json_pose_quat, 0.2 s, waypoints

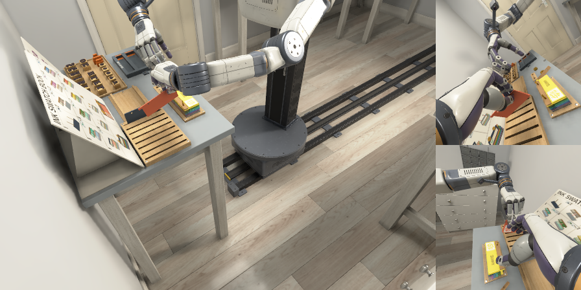R 598 -15 990, -21 45 -87, 72 67 18, 74, tips 15 2 125, 21 91 125, 4 92 125, -12 92 121, -27 92 108. L 672 75 956, 0 -46 -89, 18 87 -45, 0, tips 15 -41 124, 24 -52 125, 6 -52 125, -10 -42 56, -21 -41 52. Base. Camera 1072 717 1467, -46 -51 -72, -69 72 -6
{"right": {"position": [0.598, -0.015, 0.990], "rotation": [0.187, -0.367, -0.894, -0.175], "gripper": 0.074, "thumb": [0.015, 0.002, 0.125], "index": [0.021, 0.091, 0.125], "middle": [0.004, 0.092, 0.125], "ring": [-0.012, 0.092, 0.121], "little": [-0.027, 0.092, 0.108]}, "left": {"position": [0.672, 0.075, 0.956], "rotation": [0.022, 0.090, 0.968, -0.234], "gripper": 0.000, "thumb": [0.015, -0.041, 0.124], "index": [0.024, -0.052, 0.125], "middle": [0.006, -0.052, 0.125], "ring": [-0.010, -0.042, 0.056], "little": [-0.021, -0.041, 0.052]}, "base": [0.000, 0.000, 0.000]}

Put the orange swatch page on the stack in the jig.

{"right": {"position": [0.598, -0.015, 0.989], "rotation": [0.186, -0.367, -0.894, -0.175], "thumb": [0.014, 0.002, 0.125], "index": [0.021, 0.092, 0.125], "middle": [0.004, 0.091, 0.125], "ring": [-0.012, 0.093, 0.121], "little": [-0.027, 0.093, 0.107]}, "left": {"position": [0.610, 0.062, 0.968], "rotation": [-0.182, 0.058, 0.859, -0.474], "thumb": [0.017, -0.055, 0.118], "index": [0.022, -0.045, 0.122], "middle": [0.005, -0.045, 0.121], "ring": [-0.011, -0.044, 0.055], "little": [-0.022, -0.042, 0.051]}, "base": [-0.001, 0.000, 0.000]}
